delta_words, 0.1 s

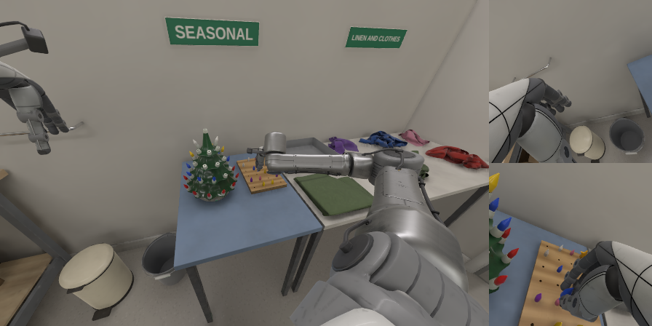R 72 449 648, -12 99 11, 3 -10 99, 2, tips 17 43 133, 26 65 136, 6 57 134, -11 46 60. L -407 143 322, 0 100 0, 61 0 -80, 104, tips 9 10 133, 25 -112 135, 6 -113 135, -11 -113 131. Base. Head -37 33. Camera 586, 0 55 84, 100 0 0

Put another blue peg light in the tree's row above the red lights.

R left 28 up 14 near 24 tipaway 1 cw 8 tipleft 4 close 2t500513495i498489496m500498499r500501499 L right 0 tipaway 0 B500500500
